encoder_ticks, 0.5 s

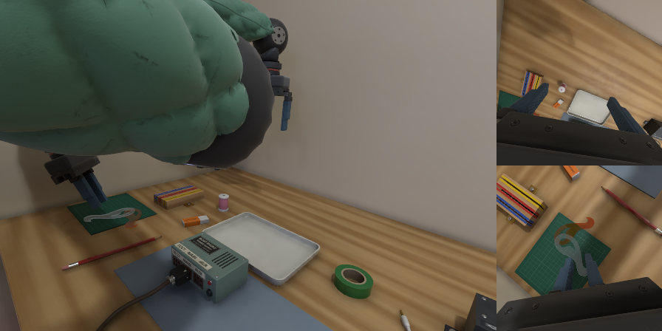R joints 75 -1 -95 83 -122 103 -43, 726 231 949, 25 -34 -91, -79 -61 1, 23. L joints 103 1 -127 44 126 -76 34, 1043 -21 1137, 0 0 -100, 0 -100 0, 110. Torso joints 802. Camera 434 -336 1207, 83 48 -27, 52 -85 6
2897,2033,973,2997,660,3220,1560,23,3222,2062,608,2546,3480,1183,2433,110,802

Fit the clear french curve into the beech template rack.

2896,2033,972,2996,657,3216,1560,23,3221,2062,608,2545,3480,1183,2432,110,802
